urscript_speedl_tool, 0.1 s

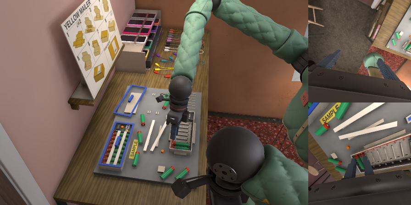R 69 782 678, -9 97 -23, 38 24 89, 21. L 121 539 246, 0 100 0, 4 0 100, 110. Camera 865, -1 67 74, 100 2 0

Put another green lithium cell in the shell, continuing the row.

speedl(in_tool([0.225, -0.085, 0.023, -0.42, 0.27, 1.74]), a=5) # right
rq_move(206) # right
speedl(in_tool([0.005, -0.005, 0.005, 0.00, 0.00, 0.00]), a=5) # left
rq_move(0) # left
